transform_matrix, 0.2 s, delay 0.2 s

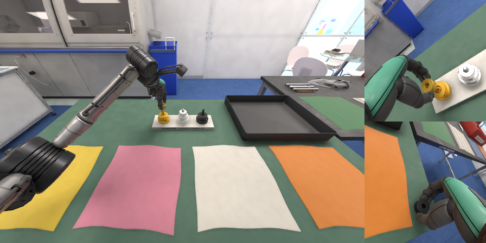R 264 -613 16, -1 -1 -100, 76 -65 0, 26, tips 15 25 124, 23 67 125, 6 66 125, -10 42 56, -22 42 51. L 631 87 110, 0 0 -100, -100 0 0, 26, tips 15 -25 124, 23 -66 125, 6 -67 126, -10 -43 56, -22 -42 51. Base. Head 0 28. Camera 191 0 395, 75 0 -66, 0 -100 0
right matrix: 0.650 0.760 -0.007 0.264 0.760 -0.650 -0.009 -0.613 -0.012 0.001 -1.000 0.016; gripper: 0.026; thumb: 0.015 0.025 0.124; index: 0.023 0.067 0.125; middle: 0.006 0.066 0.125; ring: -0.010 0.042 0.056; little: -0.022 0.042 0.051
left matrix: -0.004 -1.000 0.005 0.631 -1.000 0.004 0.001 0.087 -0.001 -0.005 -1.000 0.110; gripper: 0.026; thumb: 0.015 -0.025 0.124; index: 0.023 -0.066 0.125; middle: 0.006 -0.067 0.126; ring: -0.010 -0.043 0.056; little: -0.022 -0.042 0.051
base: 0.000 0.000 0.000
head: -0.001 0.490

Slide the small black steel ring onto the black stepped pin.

right matrix: 0.650 0.760 -0.007 0.264 0.760 -0.650 -0.010 -0.613 -0.012 0.001 -1.000 0.016; gripper: 0.011; thumb: 0.017 0.041 0.120; index: 0.022 0.057 0.123; middle: 0.006 0.059 0.123; little: -0.022 0.042 0.050
left matrix: -0.003 -1.000 -0.004 0.631 -1.000 0.003 0.001 0.086 -0.001 0.004 -1.000 0.101; gripper: 0.012; thumb: 0.016 -0.042 0.120; index: 0.022 -0.058 0.123; middle: 0.006 -0.058 0.123; little: -0.021 -0.042 0.051
